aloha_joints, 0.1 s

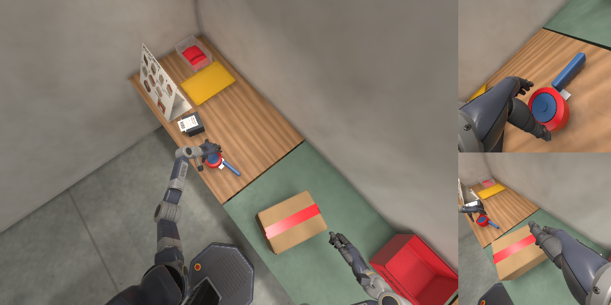R joints -3 58 8 73 35 -115 5, 546 -71 394, -43 42 -80, 86 46 -22, 0, tips 65 95 80, 23 80 105, 5 84 111, -13 78 105, -32 69 91. L joints 70 53 -49 31 76 -56 -69, 481 608 83, 4 -1 -100, -99 12 -4, 96, tips 16 13 123, 21 -110 122, 3 -108 124, -12 -102 122, -28 -100 105. Torso joints 701. Base. Camera 346 200 1266, 18 28 -94, 77 -63 -4
[1.215, 0.918, -0.848, 0.537, 1.323, -0.970, -1.210, 1.00, 0.016, 0.013, 0.123, 0.021, -0.110, 0.122, 0.003, -0.108, 0.124, -0.012, -0.102, 0.122, -0.028, -0.100, 0.105, -0.054, 1.016, 0.145, 1.275, 0.614, -2.014, 0.092, 0.00, 0.065, 0.095, 0.080, 0.023, 0.080, 0.105, 0.005, 0.084, 0.111, -0.013, 0.078, 0.105, -0.032, 0.069, 0.091, 0.701, 0.000, 0.000, 0.000]

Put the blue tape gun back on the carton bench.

[1.281, 0.935, -0.869, 0.695, 1.309, -1.095, -1.134, 1.00, 0.016, 0.023, 0.118, 0.021, -0.122, 0.114, 0.003, -0.120, 0.116, -0.012, -0.117, 0.115, -0.029, -0.115, 0.095, 0.077, 0.958, 0.065, 1.343, 0.785, -2.015, -0.009, 0.00, 0.065, 0.095, 0.080, 0.023, 0.081, 0.105, 0.005, 0.084, 0.111, -0.013, 0.078, 0.105, -0.032, 0.069, 0.091, 0.701, 0.000, 0.000, 0.000]
